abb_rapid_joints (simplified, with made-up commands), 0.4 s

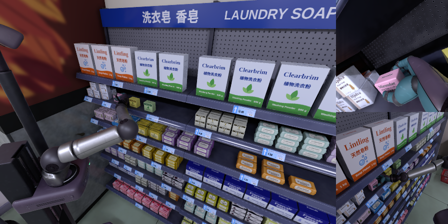R joints 2 72 82 99 -24 -13 24, 351 571 43, -50 84 -21, 81 54 22, 35, tips 15 18 125, 21 69 125, 4 66 126, -13 65 122, -27 65 110. Torso joints 894. Camera 405 -642 545, 25 84 -49, 96 -28 0
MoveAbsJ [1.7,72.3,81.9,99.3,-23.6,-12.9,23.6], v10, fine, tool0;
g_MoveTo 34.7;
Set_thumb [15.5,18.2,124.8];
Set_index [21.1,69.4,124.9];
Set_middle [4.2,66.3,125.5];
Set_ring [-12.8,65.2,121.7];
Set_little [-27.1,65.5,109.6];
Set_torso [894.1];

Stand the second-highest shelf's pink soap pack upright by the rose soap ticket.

MoveAbsJ [1.7,72.5,81.9,99.4,-23.7,-13.0,23.5], v10, fine, tool0;
g_MoveTo 44.4;
Set_thumb [15.8,12.6,125.1];
Set_index [21.2,75.0,125.2];
Set_middle [4.1,71.9,125.9];
Set_ring [-12.8,71.4,121.8];
Set_little [-27.2,71.4,109.6];
